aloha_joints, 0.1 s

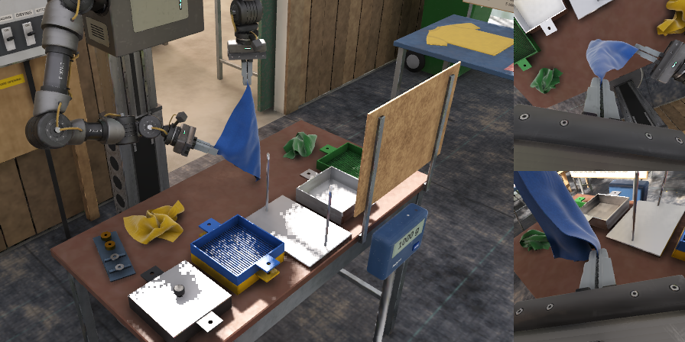R joints 26 37 -94 115 35 -29 28, 412 -48 169, 68 62 -39, 68 -73 1, 2. L joints 109 13 -106 119 -69 7 158, 437 74 375, 6 -5 -100, -62 -79 0, 2. Torso joints 928. Base. Camera 1512 -998 1049, -58 60 -55, 72 70 1
[1.901, 0.220, -1.845, 2.074, -1.211, 0.121, 2.751, 0.02, 0.447, 0.643, -1.636, 2.006, 0.613, -0.508, 0.495, 0.02, 0.928, 0.000, 0.000, 0.000]

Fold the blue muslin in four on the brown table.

[1.893, 0.251, -1.857, 2.125, -1.207, 0.099, 2.643, 0.00, 0.543, 0.705, -1.654, 2.109, 0.439, -0.649, 0.595, 0.00, 0.928, 0.000, 0.000, 0.000]
